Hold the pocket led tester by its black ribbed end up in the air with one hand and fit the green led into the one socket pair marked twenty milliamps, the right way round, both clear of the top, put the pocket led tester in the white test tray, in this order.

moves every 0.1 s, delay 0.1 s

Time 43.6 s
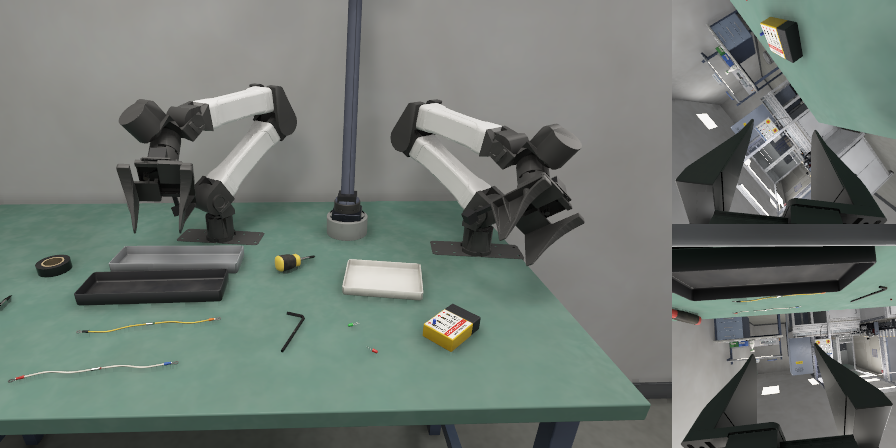C525 R420587425513549414598507519075 L579588408476538411577564507075

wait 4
L497496497502505495500
L493494494505511490500
L487495489508520481500
L484497484509527472500
L481504480509532465500
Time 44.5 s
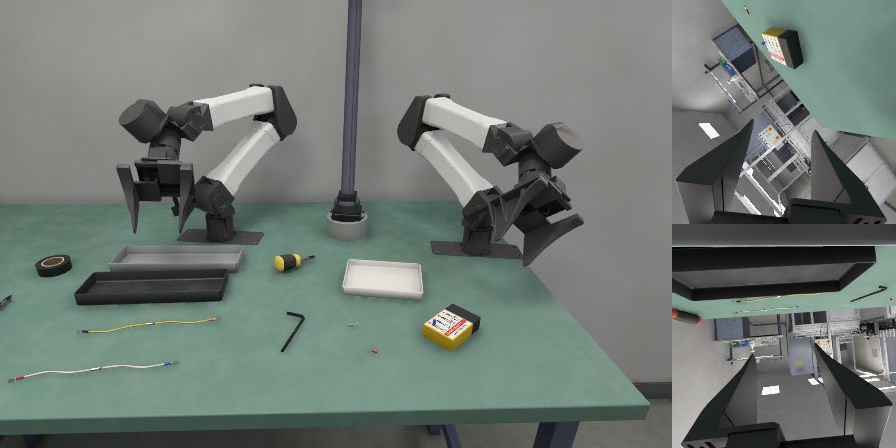C525 R420587425513549414598507519075 L575587407467544417581558499075

L480512478508535461500
L479517479507537459500
L478521479505538458500
L475522480504540458500
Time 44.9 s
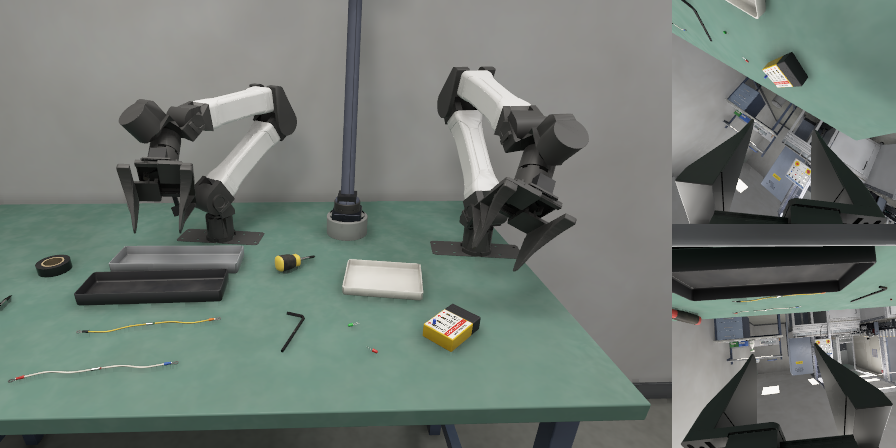C525 R420587425513549414598507519075 L564589400455563436589533469075

L474524481503540459500
L479528484506535464500
L486532489509529469500
L496531494511520476500
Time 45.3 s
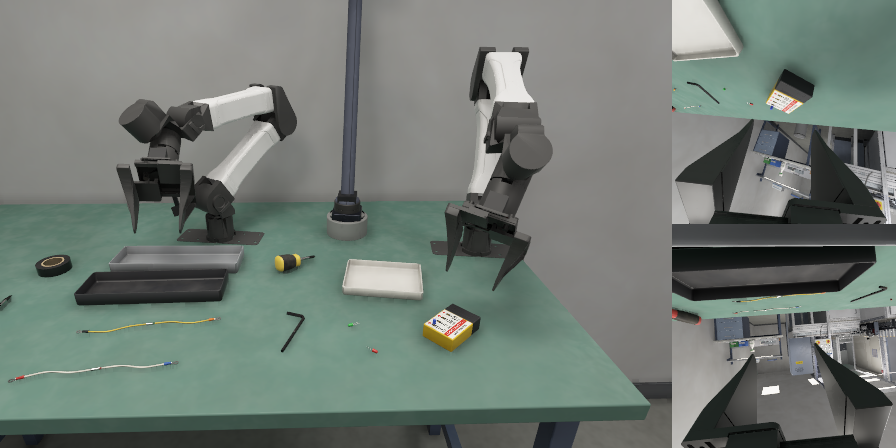C525 R420587425513549414598507519075 L553596395458580457577507437075

L503525498510512482500
L507515500507506488500
L506506500
hold
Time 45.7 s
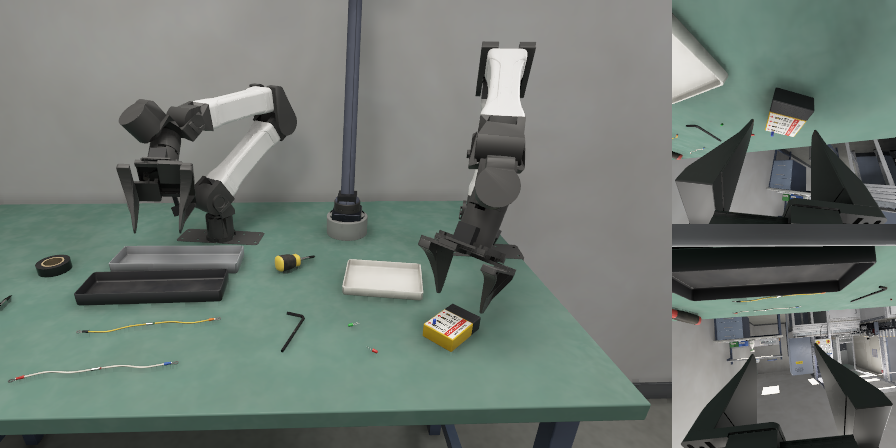C525 R420587425513549414598507519075 L553604395467590470569502428075

hold
hold
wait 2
L501509499501504499500
L501519500502505500500
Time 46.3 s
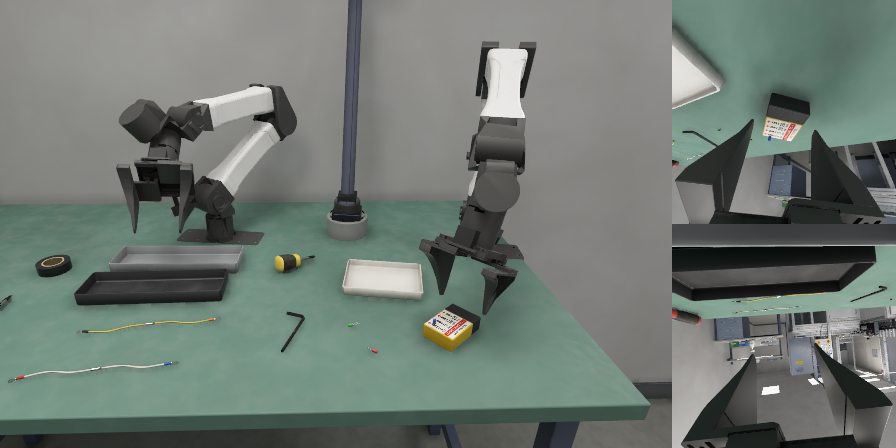C525 R420587425513549414598507519075 L553604395469590471569501428075

L500527499502507500500
L498533499501507500500
L498531500
L498525498499504500500
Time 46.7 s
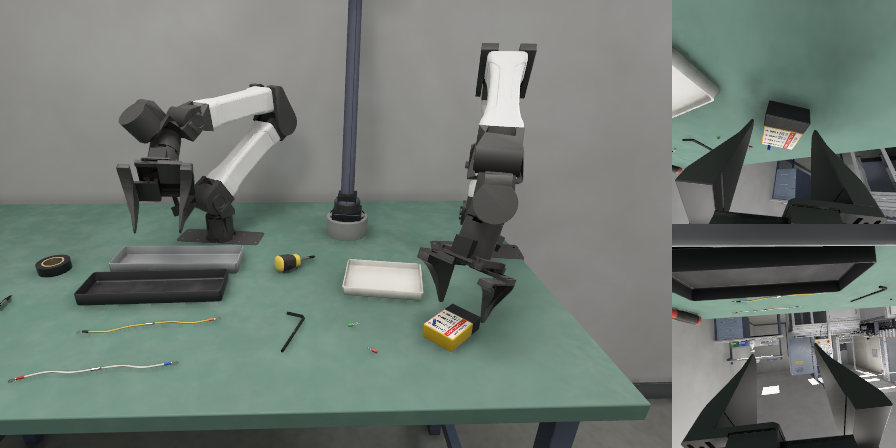C525 R420587425513549414598507519075 L554611395469591474566502425075

L498516496
hold
hold
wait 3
L499502498499501501460
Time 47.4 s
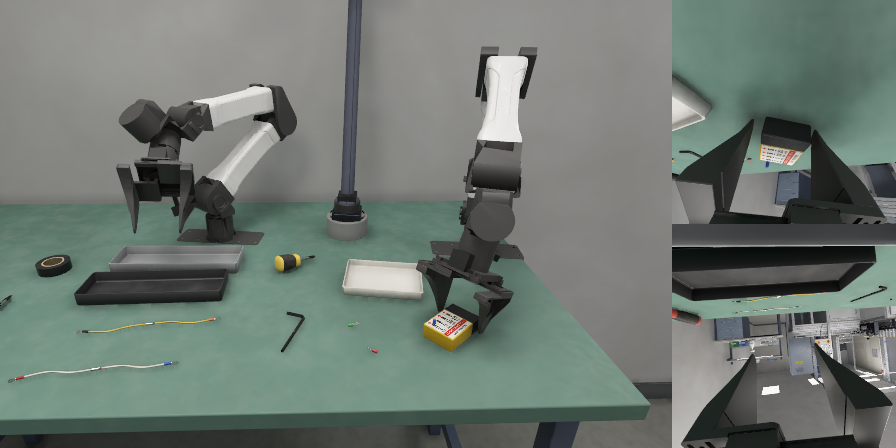C525 R420587425513549414598507519075 L554614396469592475565502424075

L499498501500500500460
L499497501500500500460
L499497503501500500460
L500497503501500500490
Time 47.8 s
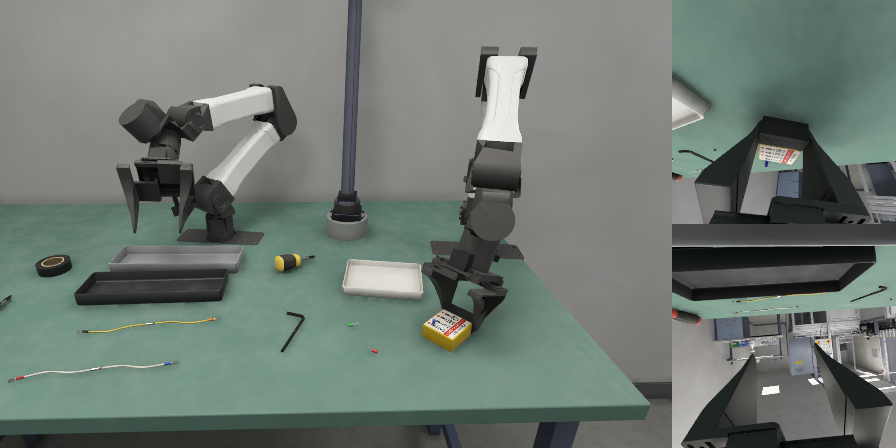C525 R420587425513549414598507519075 L554614395469591475565501424055

L500497503501500500490
L500497503501500500490
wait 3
L498490501501495500500
L495483500502489499500
L494484504506478497500
L493486506510467496500
L492489506511457495500
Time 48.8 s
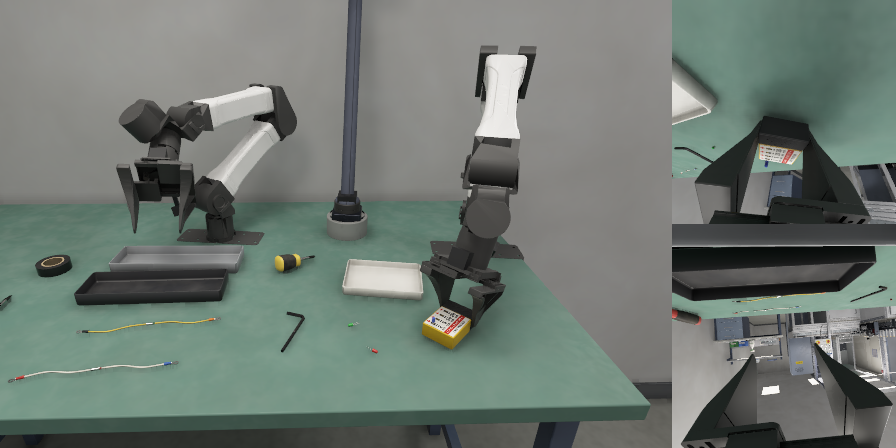C525 R420587425513549414598507519075 L552611396473593475573503432055

L494494508512450494500
L493498508511446493500
L493499507508444493500
L492498503505443493500
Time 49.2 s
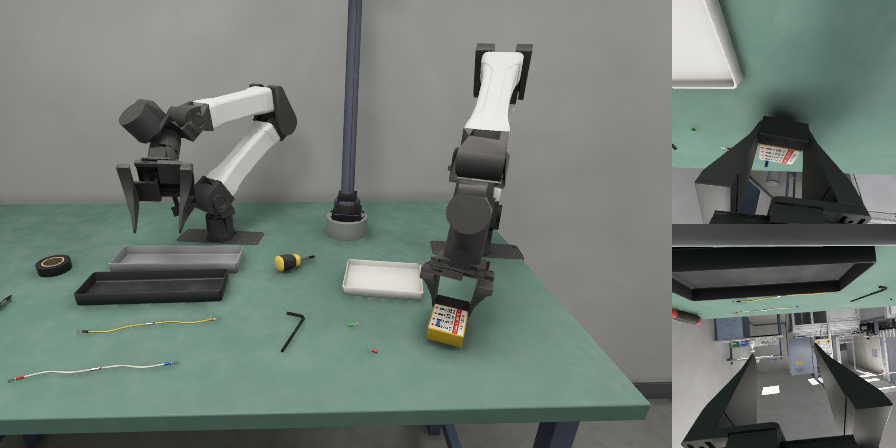C525 R420587425513549414598507519075 L549610399488597477595504468055

L491498499501443493500
L491498495497442493500
L491499492494443493500
L491499489491443493500
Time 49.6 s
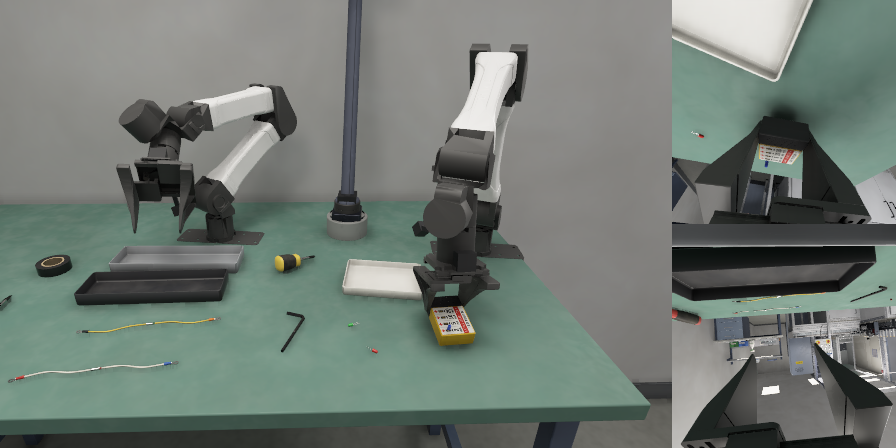C525 R420587425513549414598507519075 L546610399505597476599499515055

L492500485488444493500
L493501484487451494500
L496502485487459495500
L500506489489468496500
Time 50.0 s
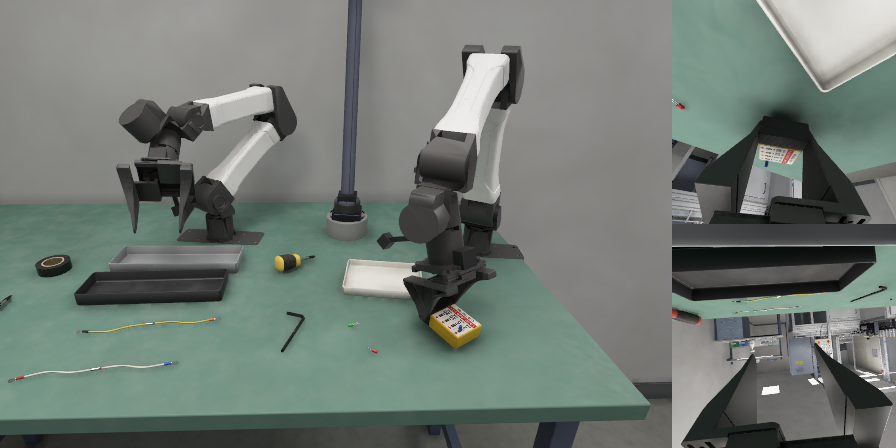C525 R420587425513549414598507519075 L543611397520594474583497555055

L502509492491476496500
L502511494
L502512496
L502512498
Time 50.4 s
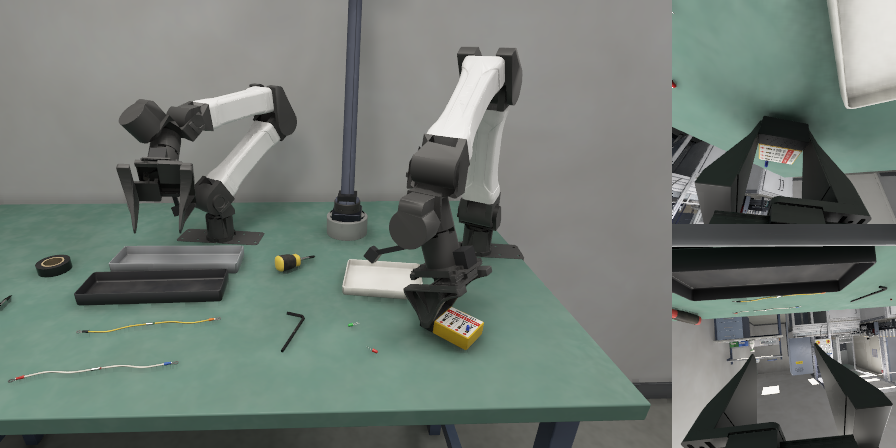C525 R420587425513549414598507519075 L543613395527592472572500569055

L502512498
L502510499
hold
hold
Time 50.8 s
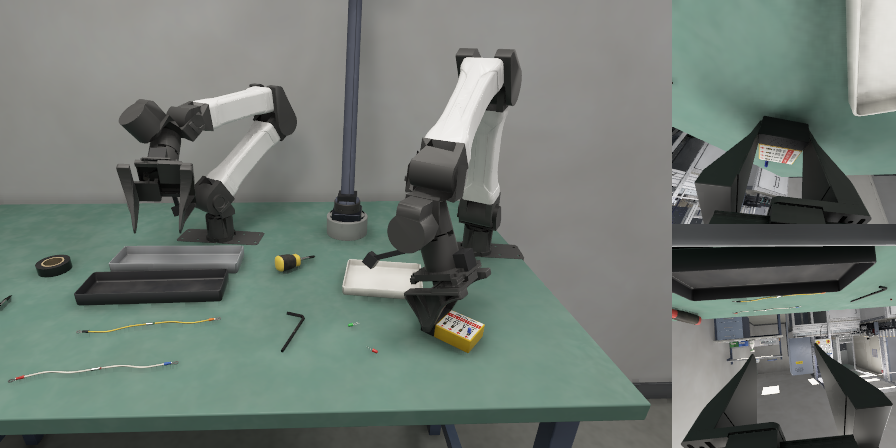C525 R420587425513549414598507519075 L543614395528592471570501571055

hold
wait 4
R500500500500500500469 L500504501500500499520
L500501500500500500500
L499500500
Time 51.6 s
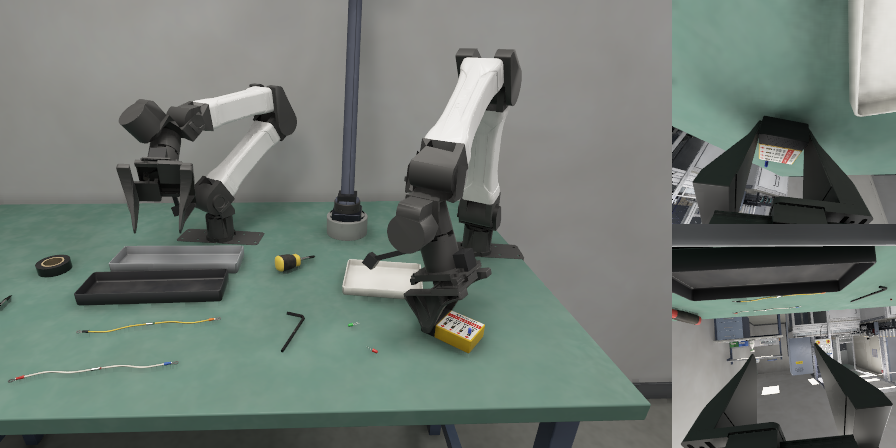C525 R420587425513549414598507519064 L543614394528591471570501571074

L499498500
L499493501
R501499500501500499500 L499485501
R504496498503503494500 L499476501501504499500
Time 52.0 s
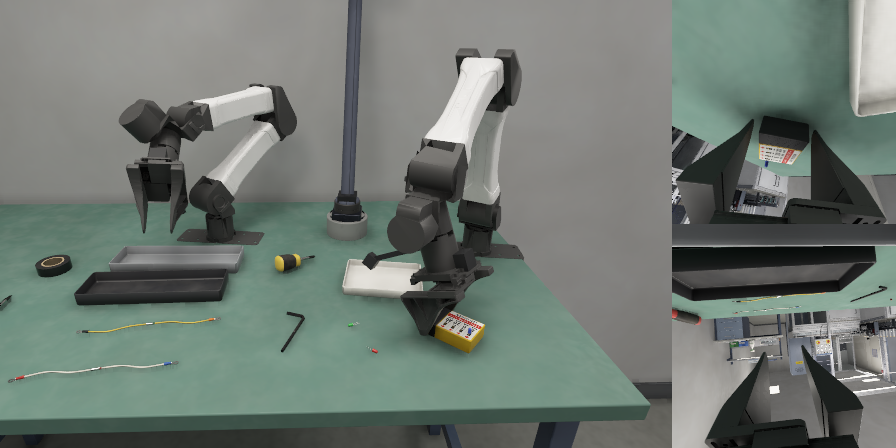C525 R421587425513549414598507519044 L544614395528591471570500571075

R508492494507506487500 L497467500501510499500
R513488488512512477500 L497463498504526497500
R517484481517518469500 L498464499507544494500
R519484476521524464500 L499470500511558490500
